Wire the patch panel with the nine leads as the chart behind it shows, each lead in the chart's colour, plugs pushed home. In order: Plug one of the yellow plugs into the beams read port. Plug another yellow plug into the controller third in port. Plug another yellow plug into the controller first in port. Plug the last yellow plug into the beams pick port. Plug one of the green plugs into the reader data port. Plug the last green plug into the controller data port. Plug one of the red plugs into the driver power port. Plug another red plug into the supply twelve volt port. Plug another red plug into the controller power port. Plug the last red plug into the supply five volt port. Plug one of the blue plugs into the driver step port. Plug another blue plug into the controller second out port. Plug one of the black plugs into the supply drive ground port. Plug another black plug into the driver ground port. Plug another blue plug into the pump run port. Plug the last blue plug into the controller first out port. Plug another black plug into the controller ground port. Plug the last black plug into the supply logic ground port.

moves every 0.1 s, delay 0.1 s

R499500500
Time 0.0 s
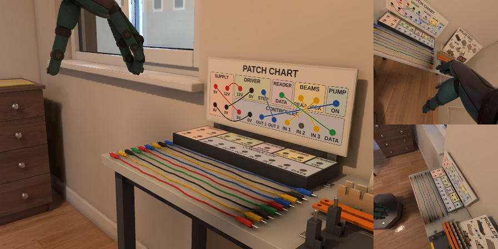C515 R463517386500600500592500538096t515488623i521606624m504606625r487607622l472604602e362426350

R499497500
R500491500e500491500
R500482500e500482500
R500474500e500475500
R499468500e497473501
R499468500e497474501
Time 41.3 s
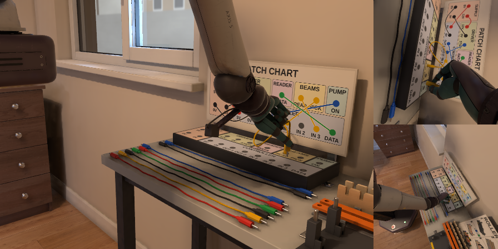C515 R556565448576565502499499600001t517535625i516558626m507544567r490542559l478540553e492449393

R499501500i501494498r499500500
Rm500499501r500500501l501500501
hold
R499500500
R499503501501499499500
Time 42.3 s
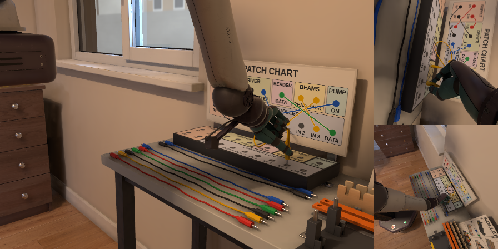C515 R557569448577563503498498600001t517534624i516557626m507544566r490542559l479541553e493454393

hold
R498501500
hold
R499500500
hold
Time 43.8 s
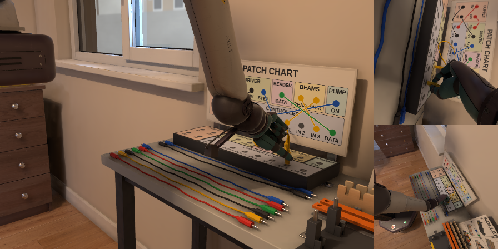C515 R556573448578563503498497600000t515537624i516557626m507545563r490543556l478542551e494458393

hold
Ri507467481
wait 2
R499502500t503517494i503482493
R499499502t500499500i500499500
R499496502t500498500i500502500
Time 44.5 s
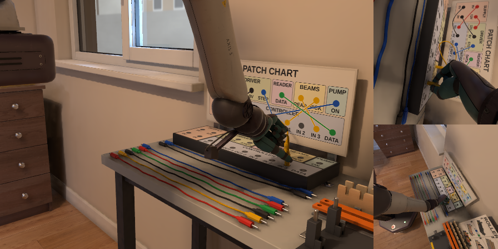C515 R556573448577563503498497600000t515537624i516558626m507545563r490543556l478542551e494458393

R497493501t500496500i499504500
R492486501t500496500i499505500m500500502r500499502l500499501
R486478500t500498500i500501500r500498504l500500503
R481468497501501498500m500497504r500499504l500500503
R479461492503503496500m500499504r500500504l500499502e485467491
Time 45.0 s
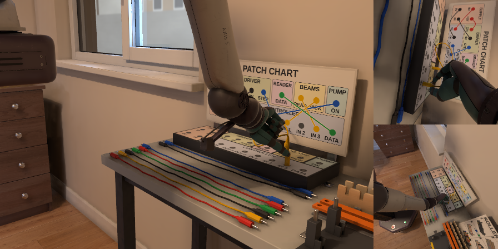C515 R553568448577564503498497600007t515532624i515562626m507545564r490541559l478541553e493453394

R480462483506507493500m500498505r500500504l501497504e485474485
R483470475508512490500m500499504r500501503e489486482
R484484468509515490500m499500506r500500502l501499503e494501479
R484497464509517492500m499501504r500500502e498512476
R482509461508519496500m500501503l500500502
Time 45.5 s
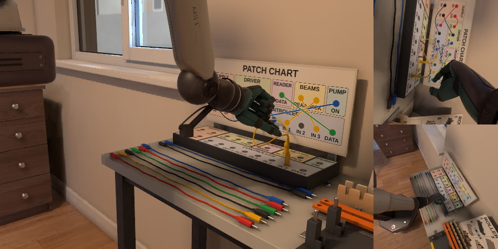C515 R546555438584554497512487598005t515532624i516561626m506542572r490541564l479539558e488444388

R480515461507520499500m500501501r500499501
R478520462504520502500r500499501
R478522463503520504500
R479522465501520506500e501516488
R480522467500519508500e500513489
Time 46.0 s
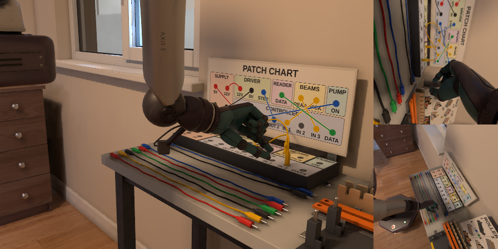C515 R536564419578557474544480588006t515532624i516561626m506544574r490540566l478538559e488454378

R481521469498519510500e500509494
R483521470497519511500e501506498
R486521472495518511500e502505501
R488521475495517511500e504505506
R492522481495514509500e506509508
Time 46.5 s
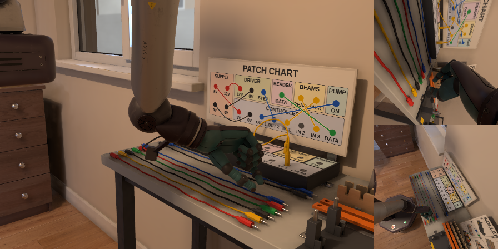C515 R529573406560566454567491574006t515532624i516561626m506544574r490540566l478538559e488457376

R495522486496511507500e506512506
R497515492e504511503
R498507497499503502500
hold
hold
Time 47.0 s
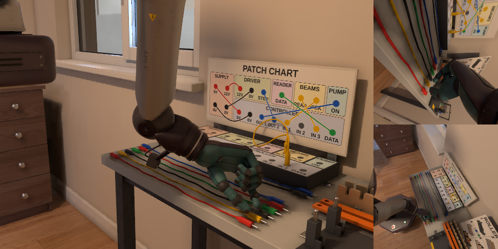C515 R527580401548568445576500565006t515532624i516561626m506544574r490540566l478538559e490461378

hold
R499505499500499500500
R499510499500498500500
R499514500
R499513500
R499509500
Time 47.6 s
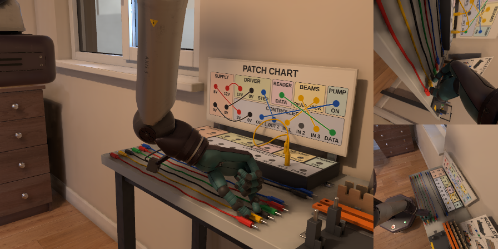C515 R528583400549568445575500566005t515532624i516561626m506544574r490540566l478538559e491463378

hold
Ri500501500
hold
Rt500504500i500495500
hold
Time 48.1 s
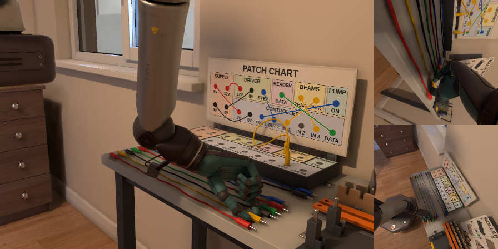C515 R528585401549568445575499566005t515532624i516560625m506544574r490540566l478538559e492465378

Rt501504500i501495500
Rt501501500
Rt501505498i501493497m500500499r500500499l501501499
Rt501509497i502488496m500500497r500500497l501501498
Rt501511496i502486495l501500497
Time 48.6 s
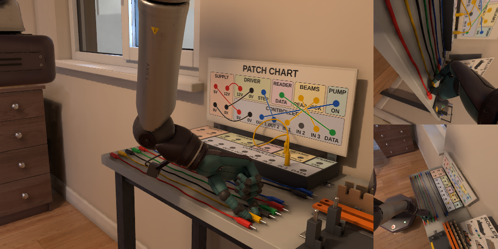C515 R528584401549568445575499567002t515535624i516558626m506544574r490540566l479539559e492465378

Rm500500497r500500497l501500497
R498496500m500500497r500500497
R498485502501501501500m500500497r500500497l500500498
R501471509502503499500m500500497r500500497l500500498e495476501
R504460518503506497500t501507498i502492497m500500497l500500498e495470506
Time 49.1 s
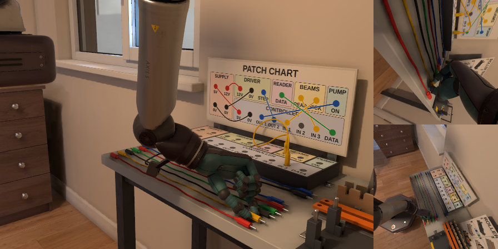C515 R528583401549568445575500566000t515536624i516557626m506544569r490540561l479539555e491463379

R507456527504508496500t500504499i501495498m500500497r500501498l500501498e496469512
R509455534504509496500l500501499e498471520
R511458539504509495500r499502500l500501500e500476523
R511461543505509495500t501505499m500500501
R512466545505508494500
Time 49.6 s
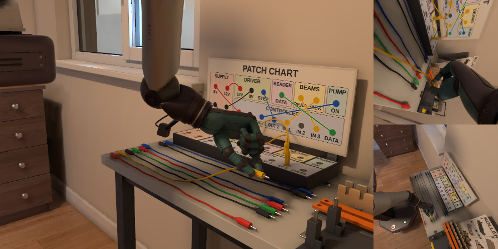C515 R531565413546569444582492557001t515535624i516557625m506544566r490541558l479540553e490451384

R514470548505507493500e505493528
R516479550504504493500e508503529
R518490551504500493500e510511529
R519506546503496493500e513523527
R519523539503491493500e514534523
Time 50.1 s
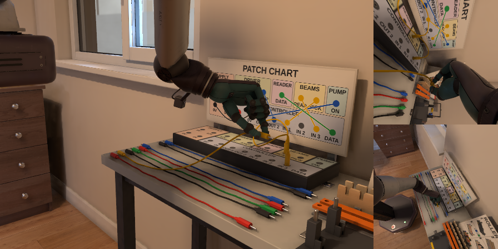C515 R539554437549568446584479549001t515534624i516557625m506544567r490542559l478541553e493451399

R517537527502489495500t501506498l500500501e513539517
R514544517501488496500t501508498i501493498e511541512
R510542508500490497500t501509498i501492498m500500499r500500499l500500499e509538507
R506536503500492498500t501509497i501491497m500501498r500501498l500501498e506532504
R503526500t501510497i502489496m500500497
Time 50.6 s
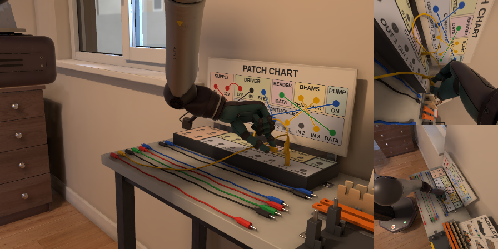C515 R546570447561566455575473561000t515535624i516557626m506544566r490542559l478541553e498467405

Rt501509497i502490497m500501497r500501498
R500504499500499500500t501505498i501495498m500500499r500500499
Ri500495499m500500501r500499501l501500501
Rm500499502l501499501
Rt500505499m500499502r500499502
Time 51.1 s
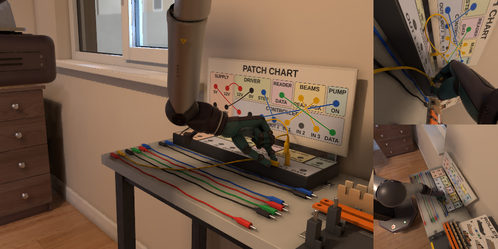C515 R547575447562565457573472563001t515535624i516557626m506545564r490543557l478542552e498470405

R499499500i501494498m500500502l501499501
R499500500t500504499i501495498m500500502r500500501
R499502500r500500501l500500501
R499504500i501496499m500500501l500500501
R499505500m500500501r500500501
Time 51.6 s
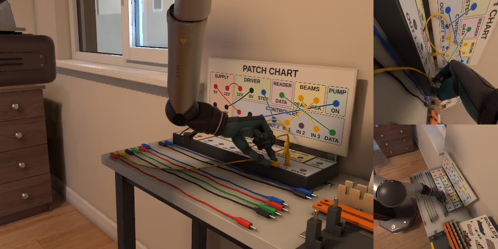C515 R547576447562566457573473563001t515534624i516557626m506544567r490542559l479540554e498471406

Rt501503499i500497499l501500501
R500503499t502502500m500500502r500499501
R500502499r500499502l500500502
Rm500499502
Rt501502500i500497499r500500502
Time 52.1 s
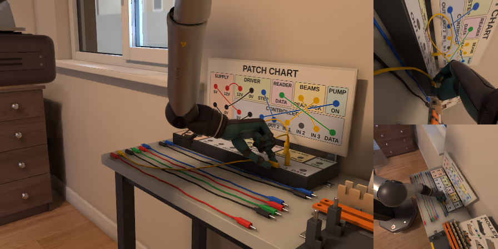C515 R547577447562565457573472563002t515534624i516558626m507544569r490541561l479540555e498472406

Rm500500502l501499501
R499499499t501503499i501496499
R497491500504498498500t501507498i501492498
R494479501509496496500t502510497i502489496m500500497r500500497l500501498
R493472500514494495500t501506498i501493498l500500498e496485476
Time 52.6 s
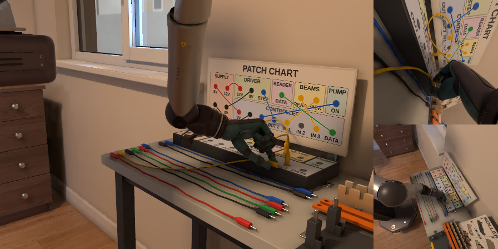C515 R547576447563566458572472563001t515535624i516558626m507544571r490541563l479539557e498471405

R493471499517493495500i501495498m500500497l500500498e494486468
R494473497518492495500t501507498i501494498m500500497r500501498l500501498
R494475497519491495500t501508498i501493498
R494477497520491496500t501509497i501491497m500500497r500501498l500501498
R493479497520490498500t501510497i502490497r500501498l500501498
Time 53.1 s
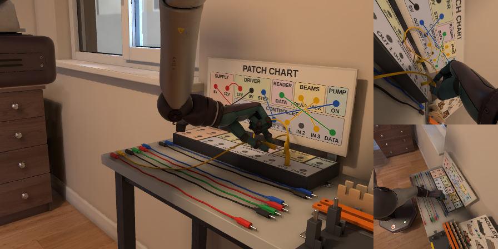C515 R545564448571568482563451561001t515535624i516557626m507544566r490541559l478541554e496465393

R493480498520490499500t501511497i502489496m500501498r500501498
R494480498519490500500i502488496m500501498
R495482499519490502500t501510497i501490497r499501498l500500499
R495483500519489503500t501509497i501492497
R495484501518489505500t501508498i501493498e487497473
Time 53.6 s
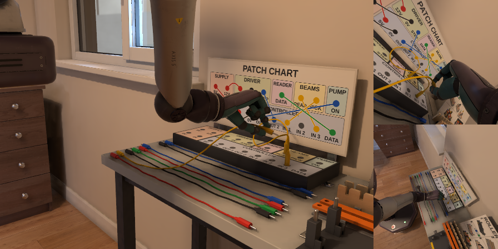C515 R542555448572568513554433552001t515535624i516557626m507545563r490543557l478542552e491462379

R496485501518489506500t501506498i501494498
R496486502517489508500t501505499i501495499m500499501r500499501l501500501
R497488503516490510500m500499502r500499502l501499502
R497490504515491513500m500499503r500499503
R498492504514492515500t500506498
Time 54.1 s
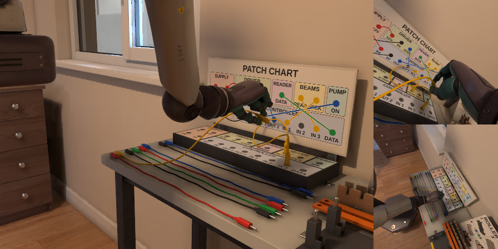C515 R540549451558568545555427540001t515535624i516557626m507544565r490542557l478541552e485460368

R499494505512493516500
R500496506511494517500
R501497507510495519500
R501500508508497520500
R502502508507499520500
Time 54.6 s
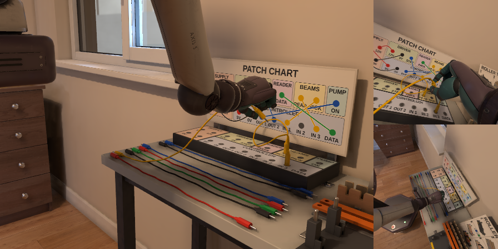C515 R540547454534571562570437534001t515535624i516558626m507544566r490542559l478541553e483456366

R502504509506500520500e500498501
R503506508505502521500e501499502
R504507508504503521500e502500503
R504509508503505521500
R504511508502506521500
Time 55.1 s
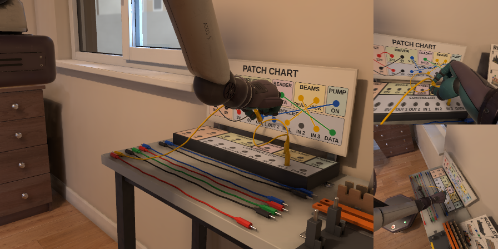C515 R540550458512573568587460528001t515535624i516558626m507544566r490542559l478541553e484456368

R505514508501507520500
R505516507501508520500t502505499m500500501l500500501
R506521507500509519500
R506526506499509518500
R505528505499507514500t501506498i500493497
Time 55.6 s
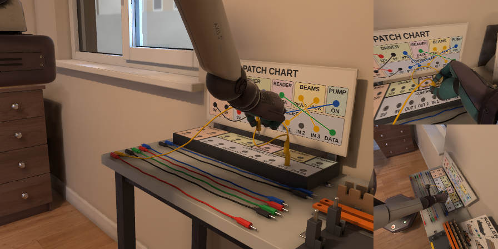C515 R542557461498573569597486518001t515535624i516557626m507544567r490542559l478541554e487458371

R503527503499505509500t501508498i501492497m500500499l501500499
R500519501499503505500t501507498i501493498m500501498r500500499
Rt501506499i501495499
R499502500m499500500
Rm500499501r500500501l500500501
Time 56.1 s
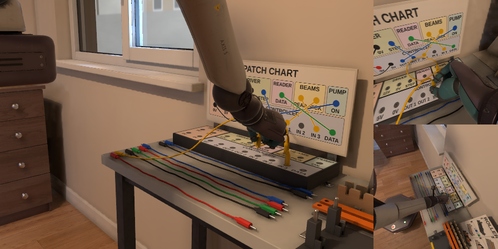C515 R544567462492573568599500511002t515535624i516557626m507545566r490542558l479540553e490463376

hold
hold
R500502500500500499500
R500505501
R500506501500500499500
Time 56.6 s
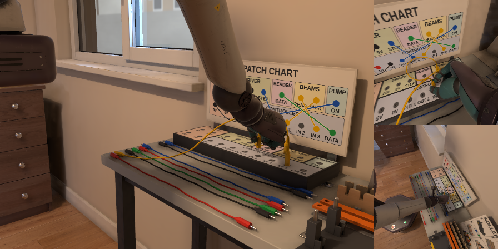C515 R544567462493573568599500511001t515535625i516558626m507544566r490542559l478540554e490463376

R499504501
R499503500
R498503500
hold
R499501500
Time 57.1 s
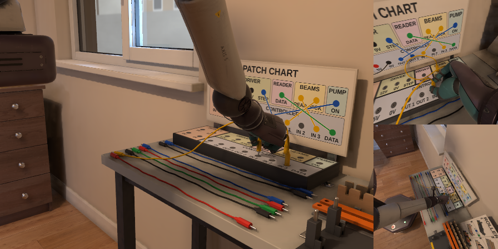C515 R544570463493573568599499511001t515535625i516558626m507544566r490542559l478540554e491465377

hold
hold
hold
hold
R498500500t501507497i501492497m500500501
R497501501t501512496i502487495m499500500
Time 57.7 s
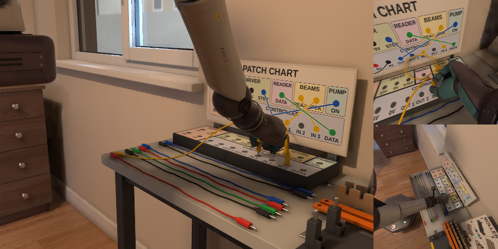C515 R544570463493573568599499511001t516535625i516558626m507544567r490542559l478540554e491465377

R497504501t501516494i502484493m500501498r500501498l501501499
R497507500l500501498
R497510499t502518493i503484493m500500497r500501497
R497511499t502521492i504480492m500500498
R496510499t502524490i504477490l500500499
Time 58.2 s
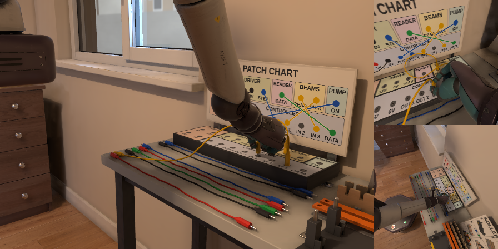C515 R544572463494573568599499511000t516536624i516556625m507545564r490543557l478541552e491467377

R496510499t502527488i505473487
R496509499t502529486i506470484
Rt502532484i505467481m500500499
hold
Ri506467482
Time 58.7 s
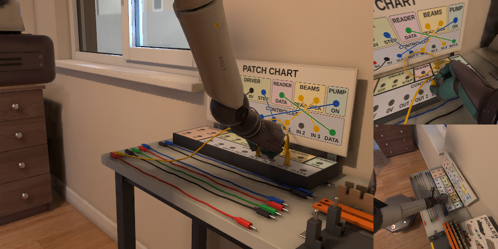C515 R544574463494573568599498511000t516537623i517557625m507545563r490543556l478541551e492469377

hold
Rt502524490i504474488
R499501499t501508497i502491497
R501498500t500499500i501501500
R501496499t500497500i500503500
R501492498t500496500i500504500
R500485493i500503500
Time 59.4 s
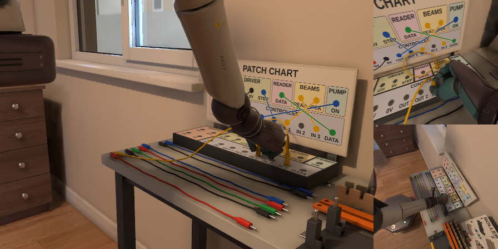C515 R544573463493573568599499511003t516534624i517559626m507545563r490543556l478541551e491468377

R499477489t500500499i500500499
R495466487499499499500t499501500i499500500m500499503r500499502l500500501
R488458489497496499500m500499506r500497504l501497503
R474457497496493498500t499500501i499500500m500500507r500498506l501498505
R461462507495489498500m500500506r500499503l501499503
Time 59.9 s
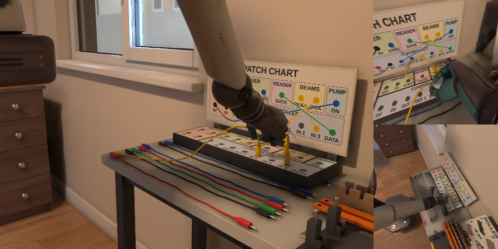C515 R542560458492575566599498513005t516533624i516562626m507544567r490541559l478540553e486454372

R450473515494487499500i499500500m500500505r500500502l501500502
R445484519494485499500r500500502l500500502
R442494521495485500500l500500502
R442500521496484500500m499500502r500500502
R443505521497484500500r500500502l501500502
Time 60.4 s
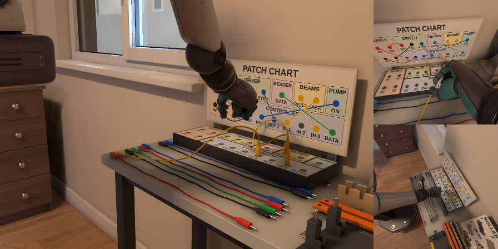C515 R522551463483580558595498531005t515533624i515562626m507544573r490540563l478539557e483441377

R443509520498484501500r500500502
R443513519499484501500r500500502
R443515519499484502500l500500501
R444517518500484502500
R444518517500484502500
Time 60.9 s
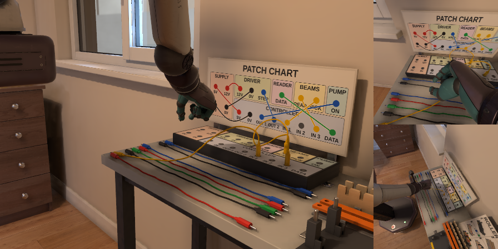C515 R496556472469581549585500553005t515533624i515561626m506544574r490540566l479539559e485441384

R445520517501484502500
R445521516502484502500
R446523516503484502500
R448525516503484502500
R451528514503485502500
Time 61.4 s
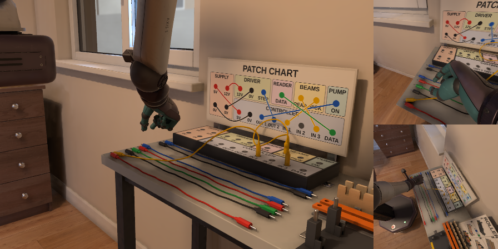C515 R471565479455579541569502572005t515533624i515561626m506544574r490540566l479539560e492451392

R458530512503486501500
R469530509502490501500
R480527505501494501500
R490518502501497501500
hold
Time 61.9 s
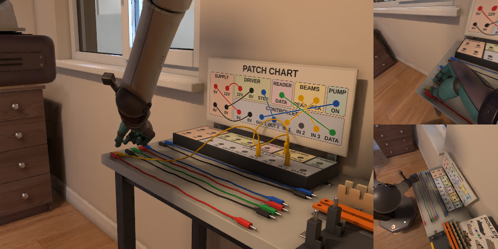C515 R454578484446577535555500584005t515533624i515561626m506544574r490540566l479539560e497469399

hold
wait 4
R500500500
hold
hold
hold
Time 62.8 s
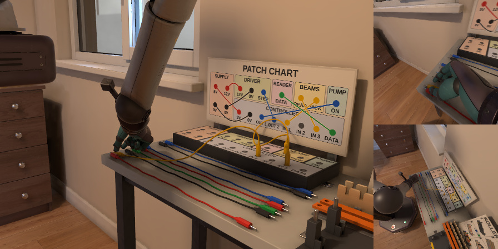C515 R454580484446576535554500584005t515533624i515561626m506544574r490540566l479539560e498472399

R507500494500497500500e498500489
R514503488500495500500e496504477
R514507488500496499500e497506479
R508511493e499510489
R502510498500499500500e500510496
